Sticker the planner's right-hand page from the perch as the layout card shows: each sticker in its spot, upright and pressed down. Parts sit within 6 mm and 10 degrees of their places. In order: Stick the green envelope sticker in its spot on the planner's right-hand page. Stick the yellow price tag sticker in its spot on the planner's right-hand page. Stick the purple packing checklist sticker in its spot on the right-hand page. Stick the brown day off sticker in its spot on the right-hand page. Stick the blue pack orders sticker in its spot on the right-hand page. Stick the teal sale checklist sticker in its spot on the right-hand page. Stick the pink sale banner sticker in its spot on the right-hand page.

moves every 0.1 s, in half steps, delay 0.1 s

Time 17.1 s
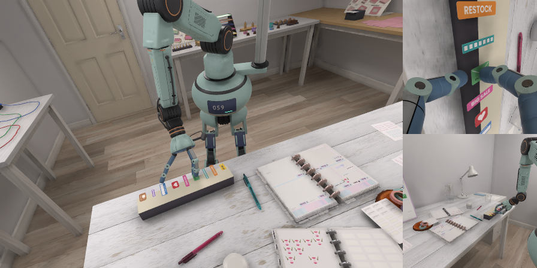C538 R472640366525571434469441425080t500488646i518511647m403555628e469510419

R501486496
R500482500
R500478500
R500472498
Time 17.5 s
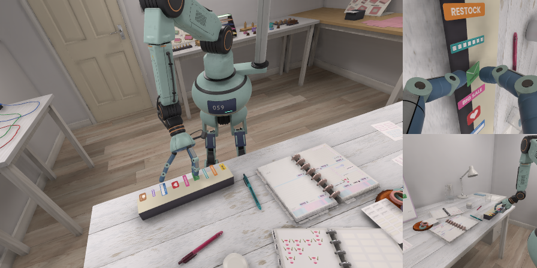C538 R472637365525571434469441425080t500488647i518511647m403555628e471508420

R500468498
R500480500
hold
hold
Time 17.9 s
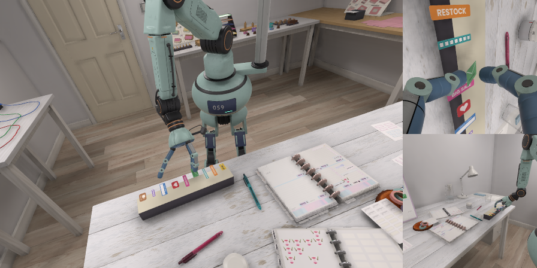C538 R472631365525571434469441425080t500488647i518511647m403555628e472503422

hold
hold
hold
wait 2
R517486496505506503500
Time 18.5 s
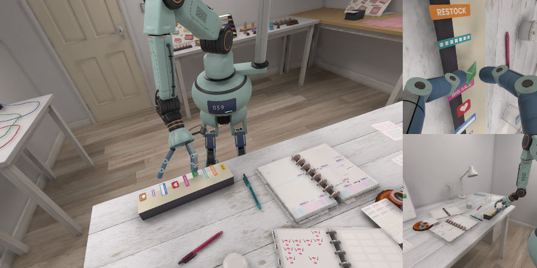C538 R472631365525571434469441425080t500488647i518511647m403555628e472503422

R537472492513512505500
R560464487519516506500
R580462481523522507500
R595466478525524506500
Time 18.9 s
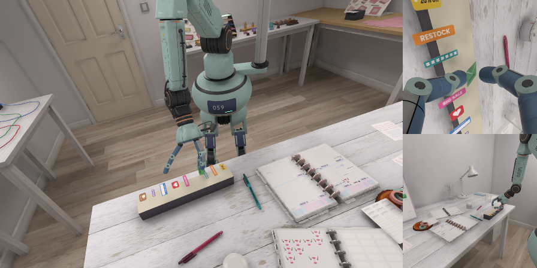C538 R482626363516578440463448423080t500488647i518511647m404555628e483496424

R601474477525524506500
R604484474526524504500
R606494474526524502500
R606498474527528500500
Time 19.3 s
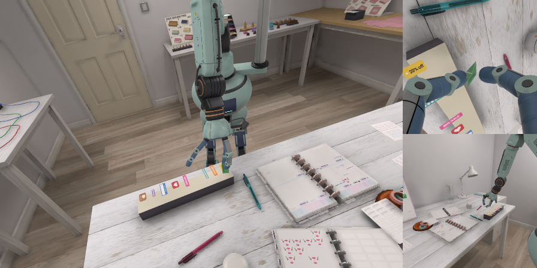C538 R504621357504589454450462422080t500488647i518511647m404555628e503488426

R604502476525530497500
R592510481524534493500
R582514483523540489500
R563516485519544488500
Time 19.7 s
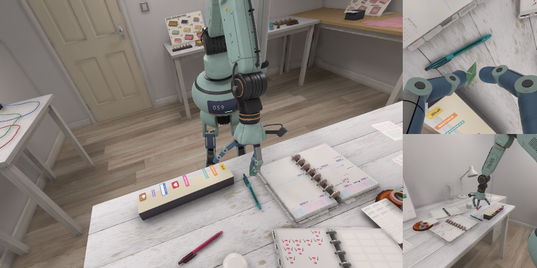C538 R525622353498596471430478432080t500488647i518511647m404555628e516491423

R552516487517546489500
R541516489515548489500
R535516489513546488500
R527518490512546490500
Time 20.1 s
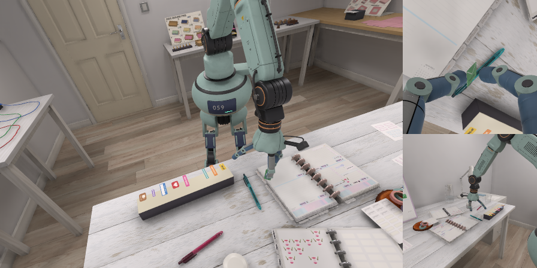C538 R536626351498599485409492459080t500488647i518511647m404555628e522498418

R524518493512546492500
R524518493511544494500
R522518493510544494500
R520520494510544494500
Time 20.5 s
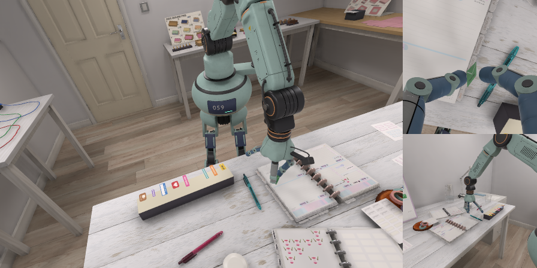C538 R542630349500600494400500493080t500488647i518511647m404555628e525505413

R517520496511540494500
R513516497509532496500
R509512498505522497500
R504504499502512498500
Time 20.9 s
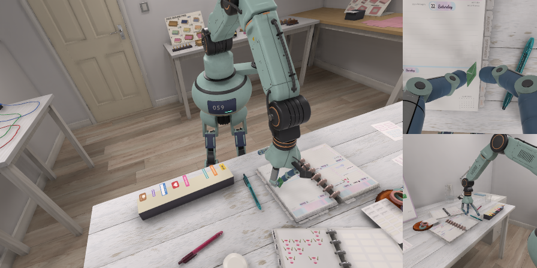C538 R545634348503600501402503520080t500488647i518511647m404555628e526511410

R500502500
hold
hold
hold
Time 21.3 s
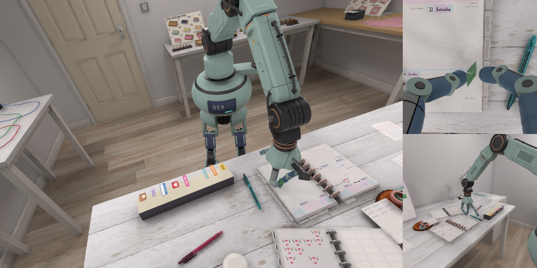C538 R545634348503600501403503524080t500488647i518511647m404555628e527512409

hold
hold
hold
hold
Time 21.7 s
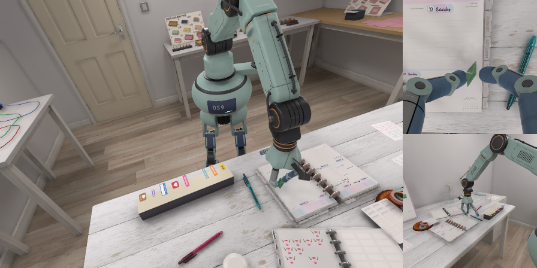C538 R545634348503600501403503524080t500488647i518511647m404555628e526512409

hold
hold
R500504500499498494500
R500508498501498488500
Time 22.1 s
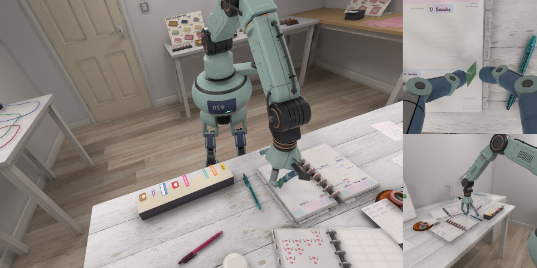C538 R545634348504600501403504523080t500488647i518511647m404555628e526512409

R498510498500498484500
R498510498498498483500
R498510498498500483500
R498510498497500485500
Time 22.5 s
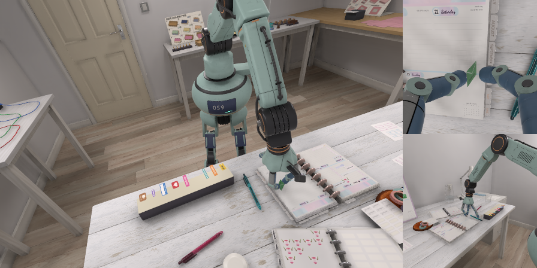C538 R545636348516599501404515522080t500488647i518511647m404555628e523513408

R498512498497500487500
R498514500498500489500
R498516500499500494500
R498518500
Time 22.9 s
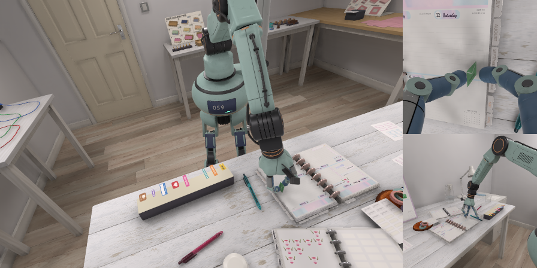C538 R545639347524597499405524522080t500488647i518511647m404555628e520514407

R498518500
R498516500
hold
R500506500t500501500
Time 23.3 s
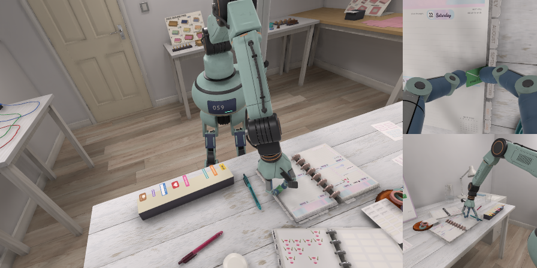C538 R545642347524597499405524522081t500487647i518511647m404555628e520517406

Rt500502500i500499500
Rt500503500
R502500500t500504499
R508490502499500504500i500498501
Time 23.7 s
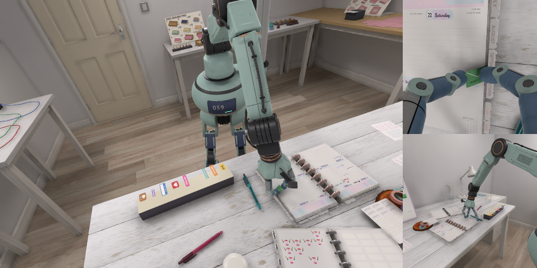C538 R545642347524597499405524522080t500489647i518511646m404555628e520517405

R514480503500500510500t500502498
R515478505500500516500t500499499i499497500
R513484505502500519500t500497501i499500500
R497504497499500496500i500501499
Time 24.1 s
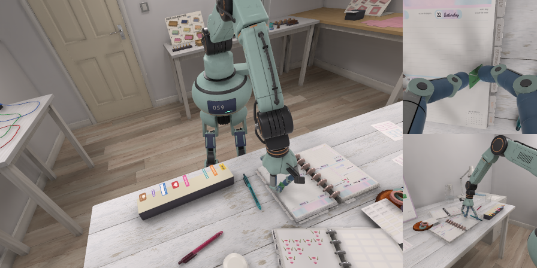C538 R547639348516599499404516522078t500490645i518509647m404555628e523514407

R491510496
hold
Ri500501500
hold
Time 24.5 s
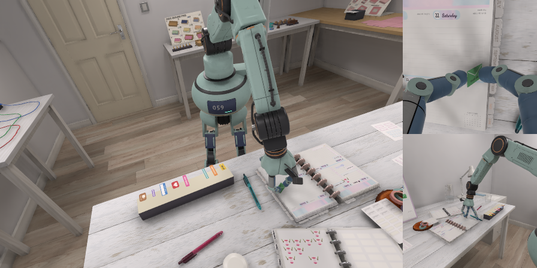C538 R546640348520598498404520521080t500488647i518510646m404555628e522514407

hold
R509492504503500515500
R525480508506502536500
R525478506503502533500
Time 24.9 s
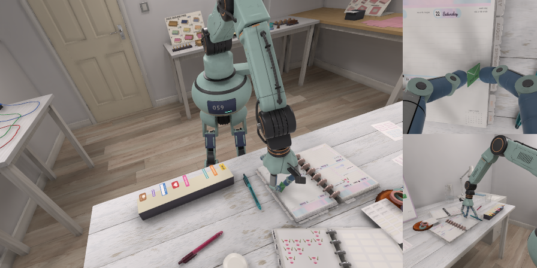C538 R547638348512599500403512522080t500488647i518511646m404555628e524514407

R510490500500500516500
hold
R498500500
hold
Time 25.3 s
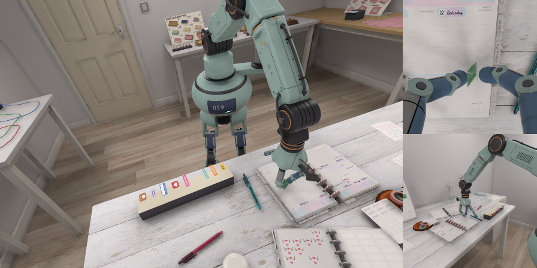C538 R549636348500600500403500523080t500488647i518511646m404555628e530514409

hold
hold
hold
hold
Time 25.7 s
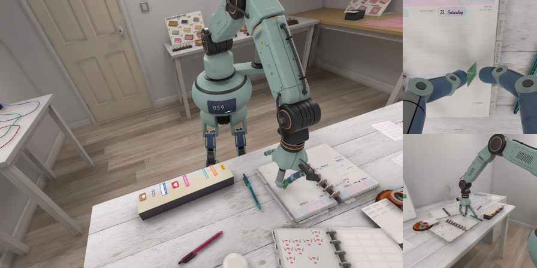C538 R549636349500600500403500522080t500488647i518511646m404555628e530514409

hold
hold
hold
hold
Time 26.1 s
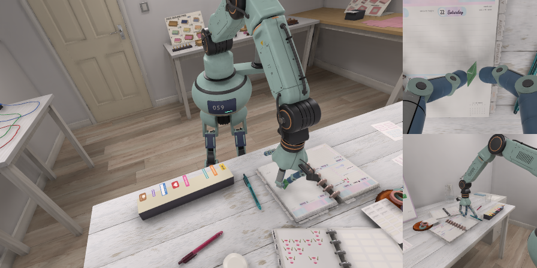C538 R550636349500600500403500522080t500488647i518511646m404555628e530514409

hold
hold
hold
hold
hold
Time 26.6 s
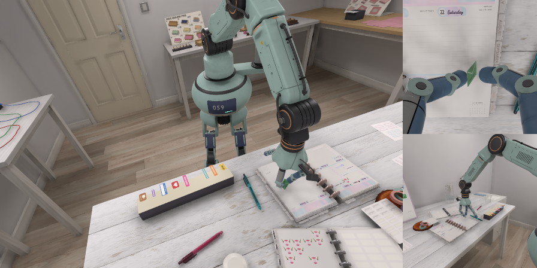C538 R550636349500600501403500522080t500488647i518511646m404555628e530514409

hold
hold
hold
R496502499501500494500
R492504498501500488500
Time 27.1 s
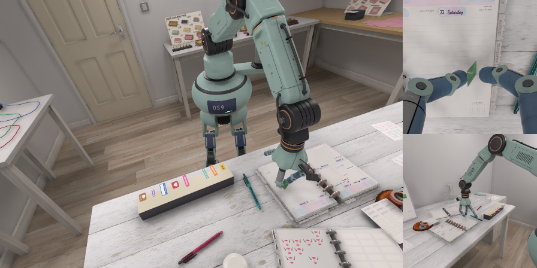C538 R550636349501600501403501522080t500488647i518511646m404555628e530514409

R490504498501500486500
R491502496501500486500
R491504496500500484500
R490504498500500484500
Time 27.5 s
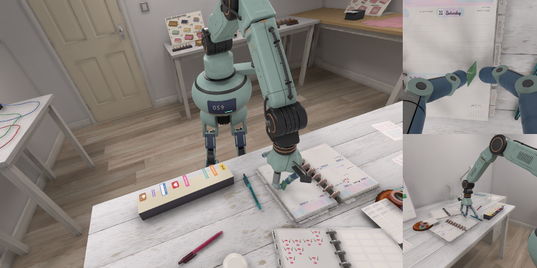C538 R548637348511599501403511522080t500488647i518511646m404555628e526514408

R488504497499500485500
R491504496497500487500
R493508496498500489500
R494512499499500494500
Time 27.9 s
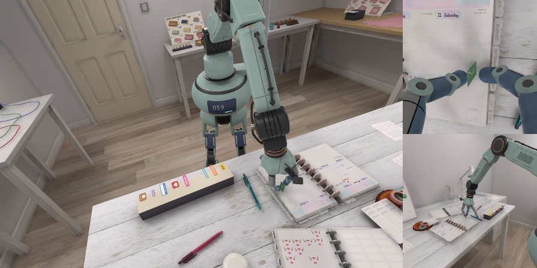C538 R546638347521598500405521522080t500488647i518511646m404555628e522514407

R496516499
R498516500
R498516500
R498516500
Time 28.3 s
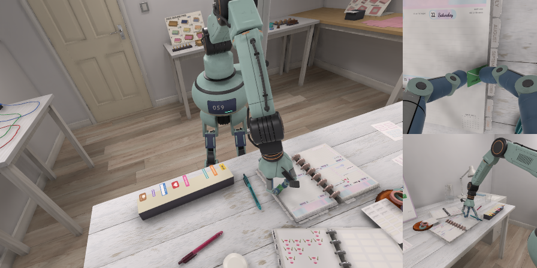C538 R545641347523597500405523522080t500488647i518511646m404555628e520516406

R498510500
Rt500501499i500499501
Ri500498501
Rt500502498i500497501
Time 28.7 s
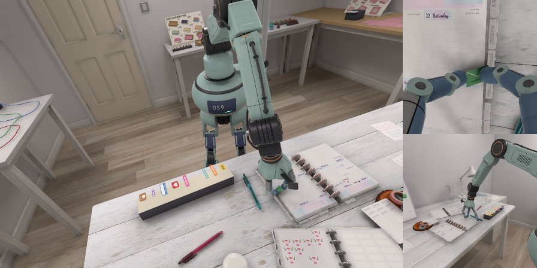C538 R545643347523597499405523522080t500488647i518511646m404555628e520517405

R503502503i500496501
R509490504499500504500
R513480505500500510500t500500501i500495500
R517478506501500515500t500499501i499495498
